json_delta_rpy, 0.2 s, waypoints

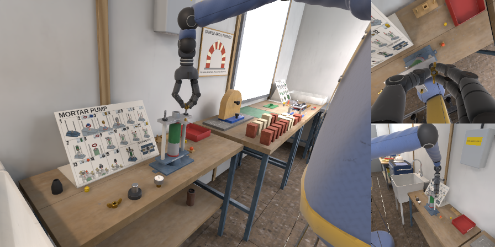R 752 -345 295, -4 -8 -100, -51 -85 9, 8, tips 0 -17 176, 15 14 178, -15 14 177. Base. Camera 149 402 528, 59 -74 -33, -76 -65 9

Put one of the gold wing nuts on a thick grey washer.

{"arm": {"position": {"x": 0.2, "y": 0.0, "z": -12.0}, "grip": 0.00, "thumb": {"thumb_x": 0.0, "thumb_y": 9.5, "thumb_z": -3.7}, "index": {"index_x": 0.0, "index_y": -6.2, "index_z": -2.2}, "middle": {"middle_x": 0.0, "middle_y": -6.9, "middle_z": -2.8}}, "base": {"forward": 0.0, "left": -0.1, "turn_left": 0.0}}
